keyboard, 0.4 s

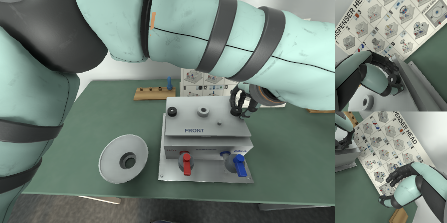R 356 167 219, 0 100 0, -28 0 96, 31, tips 13 17 104, 20 61 105, 6 61 105. L 180 253 219, 1 100 0, 2 0 -100, 29, tips 12 -18 104, 24 -57 107, 5 -62 105. Base. Camera 386, -5 75 66, 100 6 0

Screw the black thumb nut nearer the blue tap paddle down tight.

R> a1 r1 L> a1 e22 x21 index 1 5 0 middle 0 7 0 B 0 0 0.1
